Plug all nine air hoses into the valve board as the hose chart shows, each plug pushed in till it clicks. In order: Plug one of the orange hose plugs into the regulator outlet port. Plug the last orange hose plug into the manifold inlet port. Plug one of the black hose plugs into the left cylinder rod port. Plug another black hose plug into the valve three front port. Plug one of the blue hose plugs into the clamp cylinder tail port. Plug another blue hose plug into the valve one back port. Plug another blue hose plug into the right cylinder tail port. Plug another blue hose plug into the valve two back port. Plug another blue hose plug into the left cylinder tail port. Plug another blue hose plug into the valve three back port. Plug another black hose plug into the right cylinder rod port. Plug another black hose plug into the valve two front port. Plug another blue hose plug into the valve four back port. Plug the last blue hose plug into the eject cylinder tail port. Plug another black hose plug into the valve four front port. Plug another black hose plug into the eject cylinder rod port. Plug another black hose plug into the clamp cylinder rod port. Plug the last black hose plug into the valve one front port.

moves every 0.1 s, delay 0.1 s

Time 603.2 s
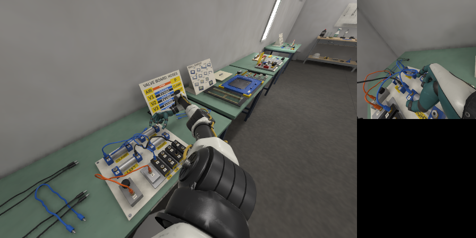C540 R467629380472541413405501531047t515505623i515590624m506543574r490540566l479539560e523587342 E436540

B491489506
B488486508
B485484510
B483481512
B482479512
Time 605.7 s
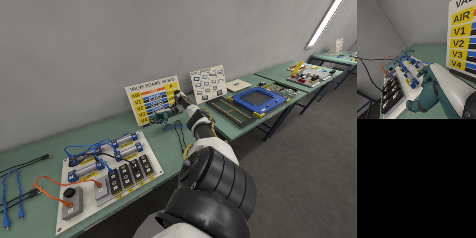C540 R466629380472541413405501531047t515505623i515590624m506543574r490540566l479539560e523587342 E436540

B492492505
B495494503
hold
hold
hold
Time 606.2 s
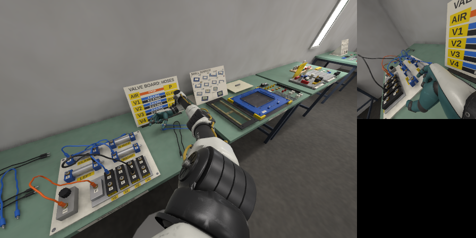C540 R466629380472541413405501531047t515505623i515590624m506543574r490540566l479539560e523587342 E436540

hold
hold
hold
R492497499503499496500
R481496501507498492500
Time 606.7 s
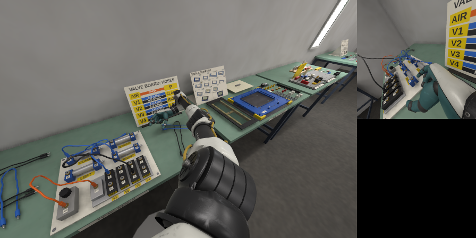C540 R467629380472541413405501531047t515505623i515590624m506543574r490540566l479539560e523587342 E436540

R471495503511498488500
R464496505513499485500
R458496507517501483500
R452495509521503481500
R452496510523505482500
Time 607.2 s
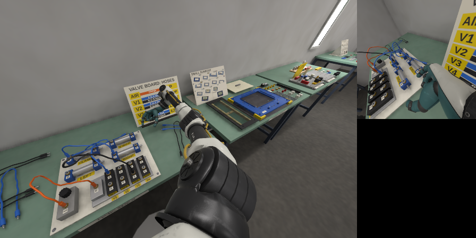C540 R451629384486563424406517531047t515505623i515590624m506543574r490540566l479539560e514589341 E436540

R451497509525507483500
R453500508526509484500
R456503507527511486500
R458507506528512488500
R461511504529511491500
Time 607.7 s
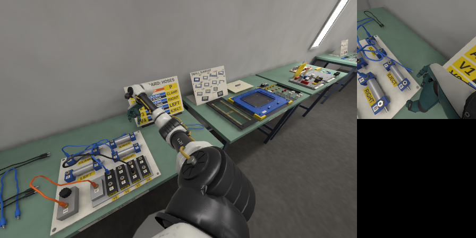C540 R427631391502592460420525554047t515505623i515590624m506543574r490540566l479539560e492596334 E436540

R463517503529510493500
R469525501528508494500
R478531499521504496500
R487536497513501498500
R497532498
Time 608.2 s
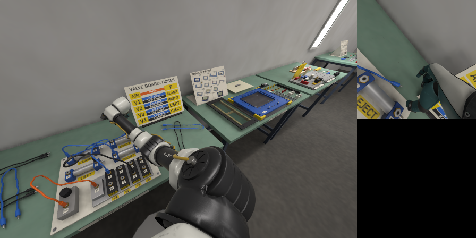C540 R409641396510599505432503573047t515505623i515590624m506543574r490540566l479539560e475605318 E436540

R502524498
R503512498
hold
Rt500498500
hold
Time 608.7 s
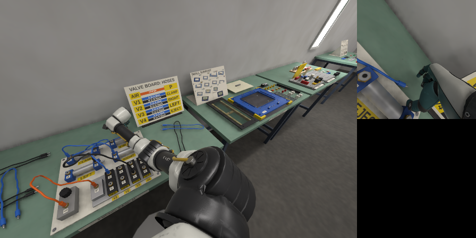C540 R408652395510599510432500573046t515506623i515590624m506543574r490540566l479539560e475608315 E436540

Rt500497500
Rt499497500
hold
R502498496t499496500 B502499500
R503498494t500496500 B504497500
R504499493 B506496500
R505499491t501495499 B507495500
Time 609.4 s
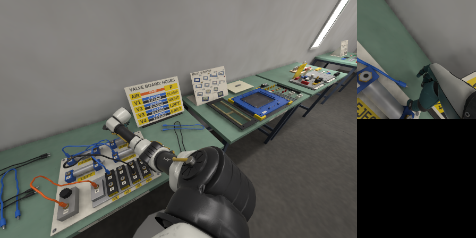C540 R409652395510599510432500573046t514506624i515590624m506543574r490540566l479539560e476609315 E436540

R507498489t501495499 B509494500
R507498487t499495499 B511493500
R508498486t501494499 B512492500
R508498485 B512492500
R508498485 B512492499
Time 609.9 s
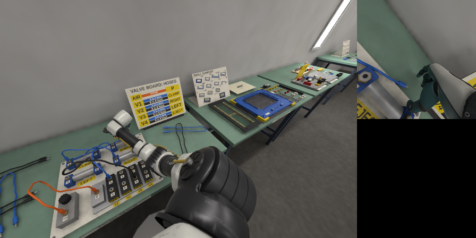C540 R412652389510599510432500573047t514505623i515590624m506543574r490540566l479539560e482614311 E436540

R508498484 B512492499
R508498484t500495500 B513492500
R508498485t500495500 B512492500
R507498487t500496500 B511492500
R507499488t500497500 B510493500
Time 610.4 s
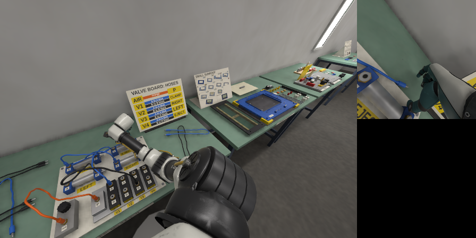C540 R416652381510599510432500573047t514505623i515590624m506543574r490540566l479539560e488620308 E436540

R506498489t499498499 B509495500
R504498491t499499499 B507496500
R503498493t499499499 B505497500
R502498496t499500500 B503498500
Rt499501500
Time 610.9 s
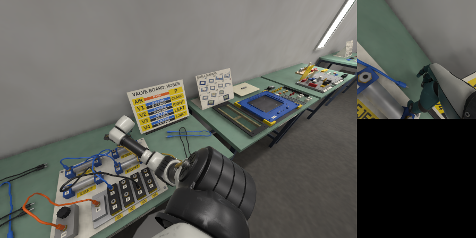C540 R419652377511599510432500573047t512505622i515590624m506543574r490540566l479539560e491622306 E436540

Rt501501501
Rt503499501
hold
R500498499
hold
hold
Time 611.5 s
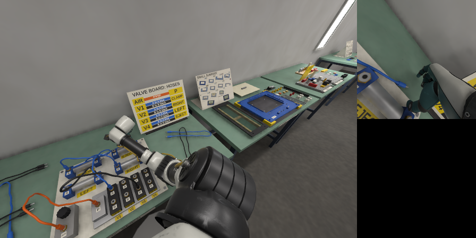C540 R418652378511599510432500573047t514505623i515590624m506543574r490540566l479539560e491622306 E436540

R489499495502494499500
R477500491503488498500
R472500489503485497500
R474502490503485497500
R485507494502491498500
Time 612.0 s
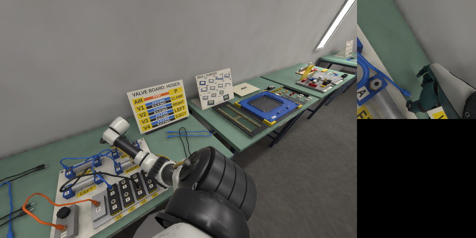C540 R409653375512598515420500561047t515504623i515590624m506543574r490540566l479539560e485621304 E436540

R496512497501497500500
R501511499
R501508499
R497503501
R493501503
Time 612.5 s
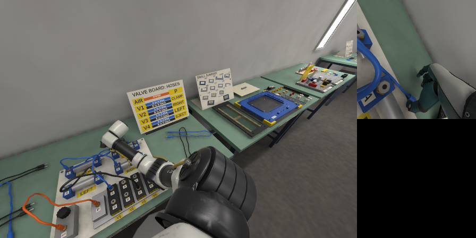C540 R407659374512598517417500556048t515504623i515590624m506543574r490540566l479539560e482621303 E436540

R490502505t499501501
R489504507
R487505508
R485504509t502503500
R484498510
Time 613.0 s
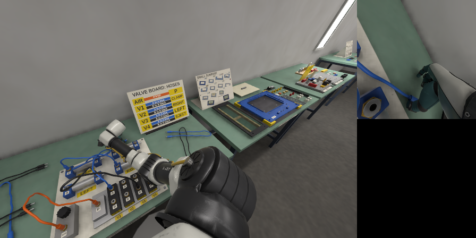C540 R401661378512598516417501556048t514504624i515590624m506543574r490540566l479539560e476616305 E436540

R486496509
R493496504
hold
hold
hold
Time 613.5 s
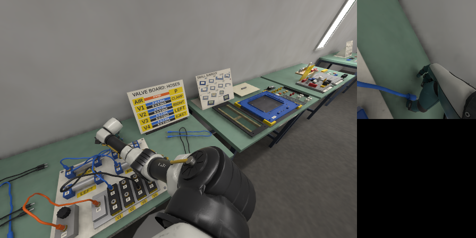C540 R396660381512598517417500556047t515504624i515590624m506543574r490540566l479539560e469610306 E436540

R500498499
hold
Rt501501498i500496495
R503500498t501508491i501488483
R506502497499500501500t501511484i501489485
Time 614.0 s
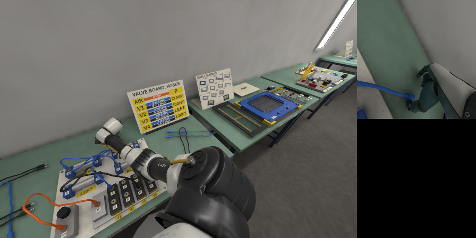C540 R396660381512598517417500556044t516506622i515585621m506543574r490540566l479539560e469610306 E436540

R508503497t500510486i501491491
R508503497499500501500t500510492i501490498
R507503496498500501500t501509497i501494499
R506501496t501504499i501494499
R506501497499500501500i500497500
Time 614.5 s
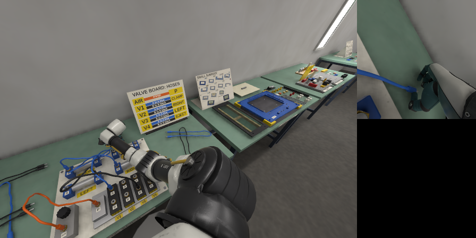C540 R399663380510598514417500556019t517523606i517569608m506543574r490540566l479539560e473613306 E436540

R505500497499500501500t499500500
R505499497t500503500
R506498497499500501500t500504500
R506497497499500501500t501502499i501497499
R506498497499500501500t501508497i502491496m500500498r500500498l500501498
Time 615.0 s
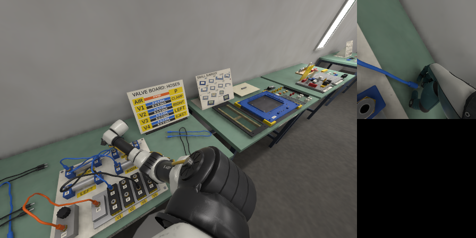C540 R402664379508599513417500556014t517526606i517567608m506543574r490540566l479539560e477616306 E436540

R505498497t500502499i500497499m500501500r500500499l500500499
R504498497499500500500t500500501i499503501m500500501r500500501l500500501
R503498498t500497502l500500501
Rr500500501
hold
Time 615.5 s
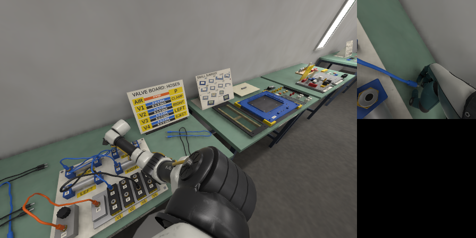C540 R404664379508599511417500556012t517528606i517566607m506543574r490540566l478539560e479617306 E436540

hold
hold
hold
R500498500
hold
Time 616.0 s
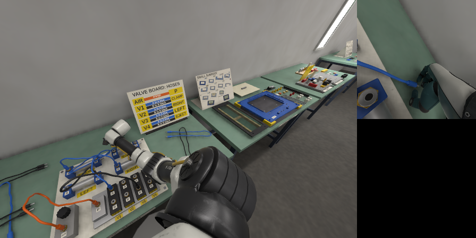C540 R404664379508599511417500556012t517527606i517566607m506543574r490540566l478539559e479617306 E436540

hold
hold
R501500498t500505500i500496500
R501502498
Ri500495500
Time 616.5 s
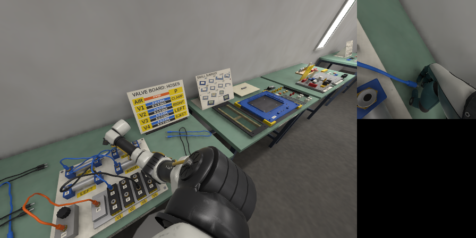C540 R404664379508599511417500556009t517530606i518564607m506543574r490540566l478539559e479617307 E436540

Rt500502500i500495500
Ri500495500
Rt500502500i500495500
Rt500503500i500495500
Rt500503500i500499500
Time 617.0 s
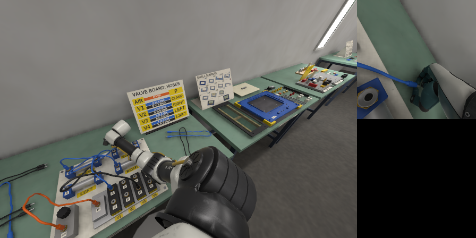C540 R404665379508599511417500556002t517533607i518558608m506543574r490540566l478539559e479617306 E436540

Rt501502498i501497498
Rt501509494i502490493m500500497r500500497l501500498
Rt502516490i503483489
Rt502517490i504483488m500500497r500500497l501500497
Rt502514493i503485491m500500497r500500497
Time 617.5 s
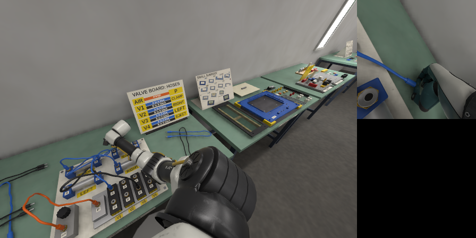C540 R404665379508599511417500556000t518539603i520553606m506543571r490540564l479539558e479617306 E436540

Rt501508497i501492496m500500499r500500499l500500499
Rt500500499i500499499m500500501r500500501l500500501
Rt500498499i500502499m500500502r500500502
Rt501496500i500504499
Rt500491502i499511500m500500501r500500501l500500501
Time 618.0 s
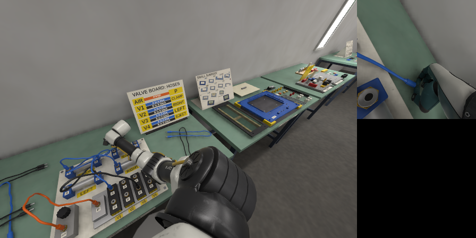C540 R404665379508599511417500556000t517537603i519554606m506543571r490540564l479539557e479617306 E436540

Rt500489503i498512501m500500502r500500501l500500502
Rt500495501i499508501m500500502r500500502
Rt500499501i499503501m500500502
hold
hold
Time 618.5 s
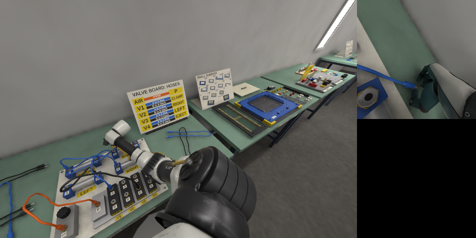C540 R404665379508599511417500556012t517528606i517566607m506543574r490540566l479539559e479617306 E436540

R500496498
R501490498
R501484498
R501481499
R500484499
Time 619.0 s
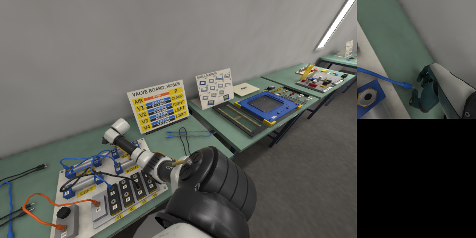C540 R404661378508599511417500556012t517528606i517567608m506543574r490540566l479539559e480617307 E436540

R500491499
R500496499
hold
hold
R500498494498493500500
R499498489497487499500
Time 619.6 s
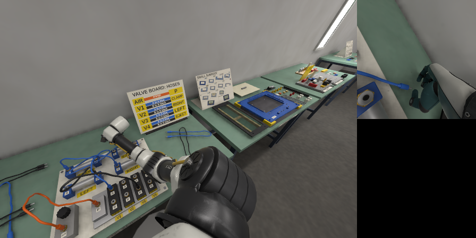C540 R404658378508599511417501555012t517528606i517567608m506543574r490540566l479539559e480617307 E436540

R499498487496484498500
R498499486496484498500
R498498486496484499500
R498498487496485499500
R499498492498491499500
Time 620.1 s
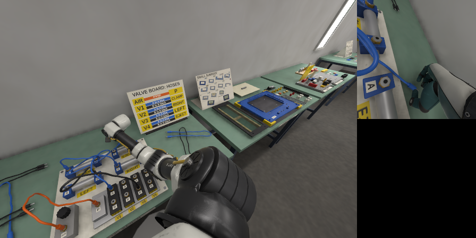C540 R403658372508599506404506529012t517528606i517567608m506543574r490540566l479539559e481616309 E436540

R500498497499497500500
hold
R501498499
hold
R501501498498498500500
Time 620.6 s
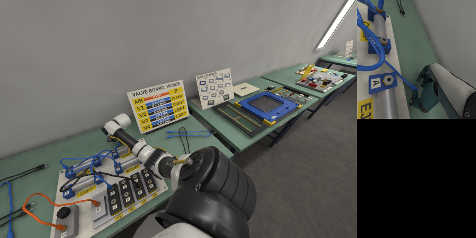C540 R403658370508600505403507523012t517528606i517567608m506543574r490540566l479539559e480615310 E436540

R502504498496497501500
R502507499497498501500
R501509499
R500506498
R500503498
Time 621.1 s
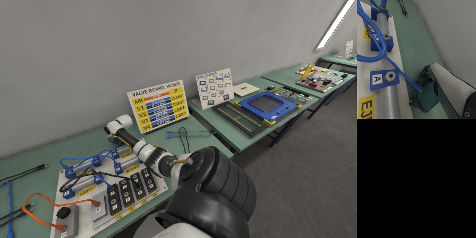C540 R403662370507600501402507520012t517528606i517567608m506543574r490540566l479539559e480615311 E436540

R501501498
hold
hold
hold
R500501500t501505500i501495500
R499503501
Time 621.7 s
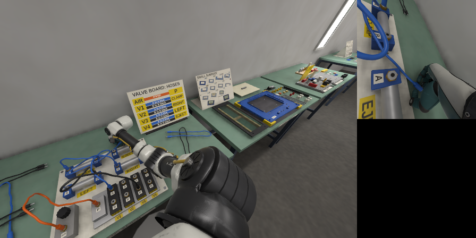C540 R403663370507600501402507520012t517528606i517566608m506543574r490540566l479539559e481615311 E436540

R499502500t500504500i500495500
Ri500495500
Ri501495500
Rt500502500i501495500
Rt501502498i501497498
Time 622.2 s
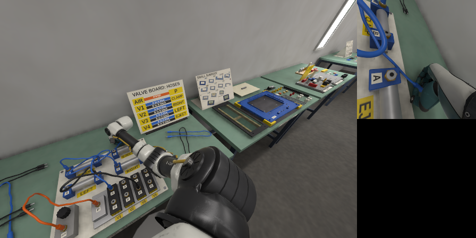C540 R403665371507600501402507520003t517532607i518559608m506543574r490540566l479539559e480614311 E436540

Rt502511493i502490493m500500498r500501498l500500498
Rt502519488i503483487m500500497r500500497
Rt502520488i503482487m500500497r500500497l501500497
Rt502520489i503480487m500500497r500500497
Rm500500497r500500497l501501498
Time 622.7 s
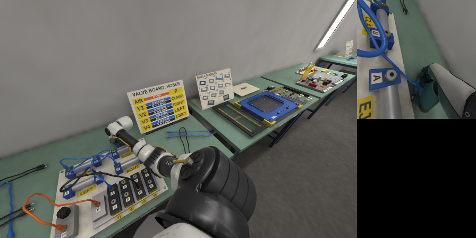C540 R403665371507600501402507520000t518535604i520558607m506543571r490540563l479539556e480614311 E436540

Rm500500497r500500497l500500498
Rt503520488i504480486m500500497r500500497l500500498
R501497499
R500490502499499500500m500500497r500501498l500501498
R500482505
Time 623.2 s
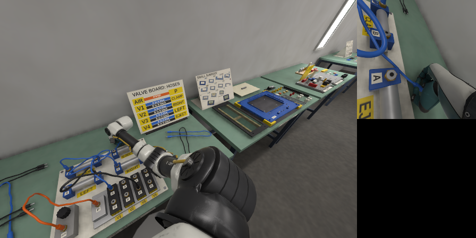C540 R403664371507600501402507520000t517535605i518557608m506543566r491540559l479540553e480614311 E436540

R501472503
R503466498499500501500m500501498r499501499l500501499
R507458494495500505500
R512453492489499510500
R518451490486497513500m500501499r500501499
